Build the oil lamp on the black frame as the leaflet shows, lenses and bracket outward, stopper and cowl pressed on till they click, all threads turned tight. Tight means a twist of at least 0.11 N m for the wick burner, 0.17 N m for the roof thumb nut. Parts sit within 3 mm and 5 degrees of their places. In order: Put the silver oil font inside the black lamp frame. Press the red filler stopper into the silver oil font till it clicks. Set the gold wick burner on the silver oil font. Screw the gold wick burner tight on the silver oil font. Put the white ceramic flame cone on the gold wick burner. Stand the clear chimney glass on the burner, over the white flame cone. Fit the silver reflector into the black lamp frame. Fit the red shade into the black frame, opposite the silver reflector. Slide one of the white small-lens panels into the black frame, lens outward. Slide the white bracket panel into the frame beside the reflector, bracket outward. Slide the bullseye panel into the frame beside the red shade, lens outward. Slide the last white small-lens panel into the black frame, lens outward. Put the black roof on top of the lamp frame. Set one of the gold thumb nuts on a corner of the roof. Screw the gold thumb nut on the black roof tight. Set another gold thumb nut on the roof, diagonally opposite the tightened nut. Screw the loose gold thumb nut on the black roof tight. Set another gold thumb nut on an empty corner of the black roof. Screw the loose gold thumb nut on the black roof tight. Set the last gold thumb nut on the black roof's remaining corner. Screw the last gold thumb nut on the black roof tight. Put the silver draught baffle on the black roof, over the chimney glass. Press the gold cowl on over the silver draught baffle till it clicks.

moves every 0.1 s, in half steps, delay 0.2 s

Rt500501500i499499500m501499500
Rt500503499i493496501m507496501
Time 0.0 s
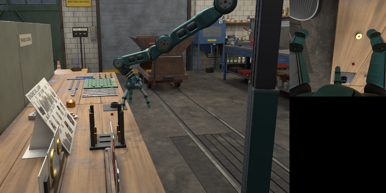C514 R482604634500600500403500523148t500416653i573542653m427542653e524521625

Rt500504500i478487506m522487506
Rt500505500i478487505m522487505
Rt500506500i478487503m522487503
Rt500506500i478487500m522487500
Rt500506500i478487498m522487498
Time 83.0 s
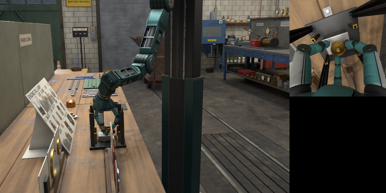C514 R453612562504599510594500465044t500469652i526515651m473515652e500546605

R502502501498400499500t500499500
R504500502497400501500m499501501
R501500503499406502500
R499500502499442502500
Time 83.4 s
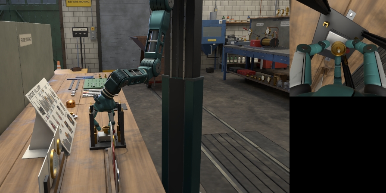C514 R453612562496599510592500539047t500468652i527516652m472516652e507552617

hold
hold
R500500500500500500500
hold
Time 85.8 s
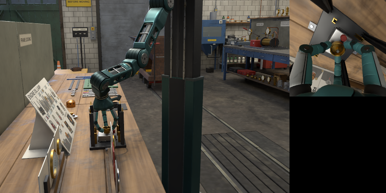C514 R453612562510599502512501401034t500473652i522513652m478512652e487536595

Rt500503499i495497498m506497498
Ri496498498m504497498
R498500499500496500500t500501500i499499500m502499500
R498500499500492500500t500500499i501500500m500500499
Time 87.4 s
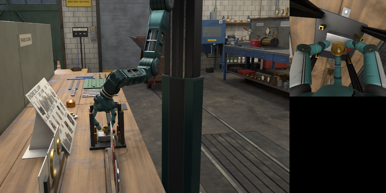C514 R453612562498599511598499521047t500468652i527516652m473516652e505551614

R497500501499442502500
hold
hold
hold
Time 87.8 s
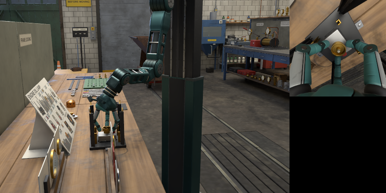C514 R453612562494599509584500554047t500468652i528516652m473516652e508553621

R502500501498504499500t500502500i498499500m501499500
R502500501498508499500t500504500i497498500m503498500
R502500501500514500500
R500500500500522500500t500504501i497498501m503498501
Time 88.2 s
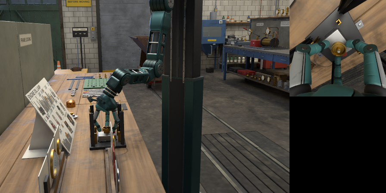C514 R453612562495599509587500550043t500471652i526515652m474515652e508553621

R500502500501552498500t500504501i497498501m503498501
R500502500501584498500t500503499i496498499m504498499
R499500497502598501500t500506497i492495496m509495496
R498500499502602501500t500508496i490494495m510494495
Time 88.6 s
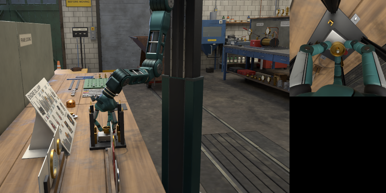C514 R453612562499600510599499515037t500473653i523514653m477513653e506551615

R498498499500600500500i490494496
R498496499500602500500
R497498501502602501500
R496498498501600498500
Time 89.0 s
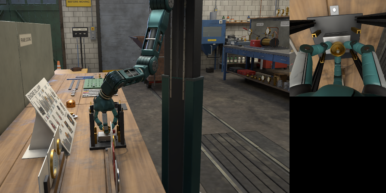C514 R453612562507599507575500434035t500474652i522513652m478513652e498545603

R497498501501600498500t500507498
R497498501500594500500
R497498501500558500500
R498498499500520500500
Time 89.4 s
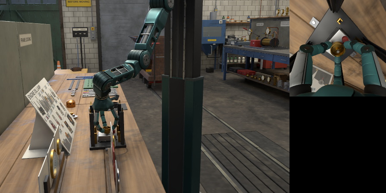C514 R453612562510599502520500402034t500474652i522513652m478513652e488537595

R500498500
hold
hold
R498498499500496500500t500506498i493495497m506496498
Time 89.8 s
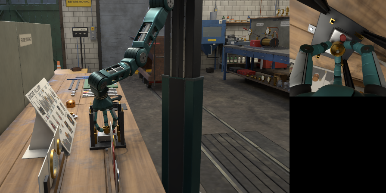C514 R453612563510599502511500401034t500474652i522513652m478513652e487536595

R500498500500492500500t500502499i498498499m502499499
R501498498500488500500t500499500i501500500m499500500
R501500498500478500500t500499500i501501500m499501500
R501500498498446499500t500498500i501501500m499501500
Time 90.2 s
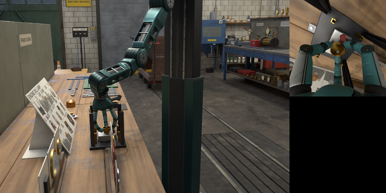C514 R453612562510599502517500401037t500473652i523513652m477513652e488536595

R501500498498416499500t500498500i501501500m498501500
R502500501500402500500t500497500i503501500m497502500
R502500501500398500500
R502500501499400502500t500498500
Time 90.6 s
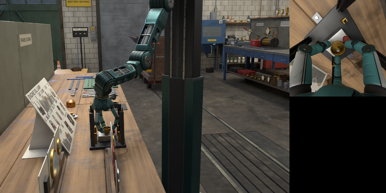C514 R453612562509599507566499425042t500470652i526515652m475514652e495542599

R502500501499400502500i501501500m498501500
R504502502500400500500t500499500
R502502501500400500500
R502500501497400501500t500499500
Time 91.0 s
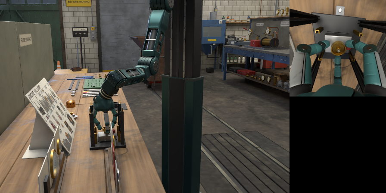C514 R453612562501599511600499502046t500468652i527516652m473516652e504549611

R501500503497408501500
R499500502499442502500i501500500
hold
hold
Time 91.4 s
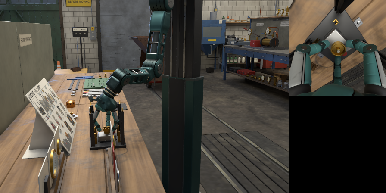C514 R453612562494599509585500553047t500468652i528516652m472516652e508553621

hold
R502500501501504498500t500502500i498499500m501499500
R501500503501508498500t500505500i496498500m503498500
R499500502500514500500i496498500
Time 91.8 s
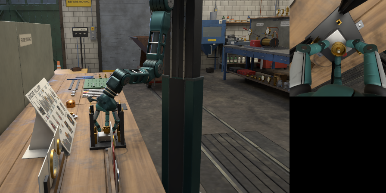C514 R453612562494599509585500553047t500468652i528516652m473516652e508553621

R500500500500522500500t500505500i496498500m503498500
R501502498500552500500i497498500m503498500
R500502500500584500500t500503499i496498498m504498499
R498500499500598500500t500506498i492495497m508496497
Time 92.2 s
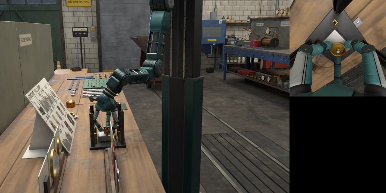C514 R453612562498599510597500524037t500474652i523513653m476514652e507552618

R496498498500602500500t500508497i489494495m510494496
R498498499502602501500
R498498499503600499500
R498498499501600498500
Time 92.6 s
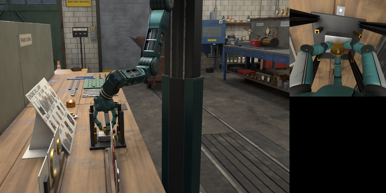C514 R453612562505599509586500450035t500475652i522513652m477513652e501547606

R498498499500602500500
R498498499500602500500
R498498499501594498500
R497498501501558498500
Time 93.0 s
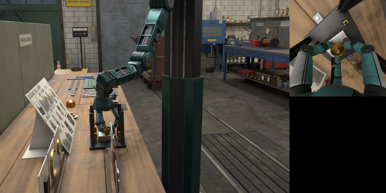C514 R453612563510599503528500404034t500475652i522513652m477513652e491539597

R498498499501520498500
hold
hold
R500500500498496499500t500505498i493496497m507496497
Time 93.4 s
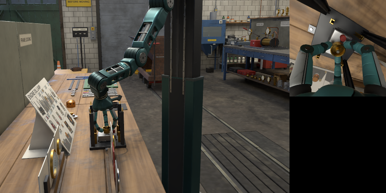C514 R453612562511599502511501401034t500475652i522513652m477513652e487535594

R498500499498492499500t500502499i498499499m502499499
R500498500500488500500t500499500i501500500m499500500
R501498498500478500500t500499500m499501500
R501500498500446500500t500498500i501501500m498501500
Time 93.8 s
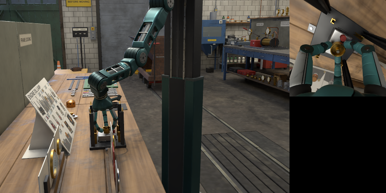C514 R453612562511599502517500401037t500474652i523513652m476514652e487536595

R501500498499416502500t500498500i501501500m498501500
R502500501499402502500t500497500i503502500m497502500
R502500501500398500500m498501500
R502500501500400500500t500497500
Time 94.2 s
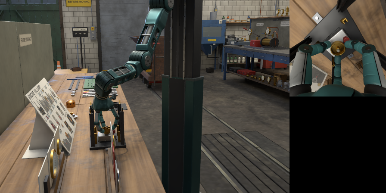C514 R453612562508599508573500432043t500471652i526515652m474515652e495542600

R502502501500400500500m499501500
R502502501498398499500
R502500501498398499500t500499500i501500500
R502500501497400501500
